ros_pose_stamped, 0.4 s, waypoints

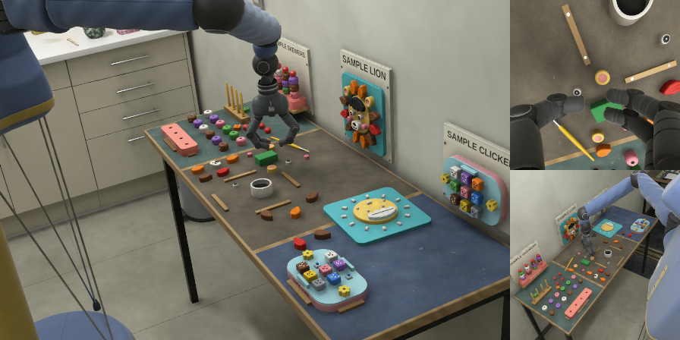R 648 -531 876, -1 0 -100, -72 70 1, 27, tips 0 -25 158, 15 24 160, -15 24 160. Base. Camera -620 -1880 1735, 59 67 -45, 71 -70 -11
pose: {position: {x: 0.6481, y: -0.5311, z: 0.8764}, orientation: {x: 0.389, y: -0.921, z: -0.002, w: 0.003}}
gripper: {position: 0.0267}
thumb: {thumb_x: 0.0000, thumb_y: -0.0253, thumb_z: 0.1585}
index: {index_x: 0.0152, index_y: 0.0239, index_z: 0.1600}
middle: {middle_x: -0.0152, middle_y: 0.0238, middle_z: 0.1601}
base: {forward: 0.0000, left: 0.0000, turn_left: 0.000}

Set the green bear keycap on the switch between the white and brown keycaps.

pose: {position: {x: 0.7150, y: -0.4288, z: 0.8770}, orientation: {x: 0.621, y: -0.784, z: -0.003, w: -0.001}}
gripper: {position: 0.0271}
thumb: {thumb_x: 0.0000, thumb_y: -0.0256, thumb_z: 0.1586}
index: {index_x: 0.0152, index_y: 0.0242, index_z: 0.1602}
middle: {middle_x: -0.0152, middle_y: 0.0241, middle_z: 0.1602}
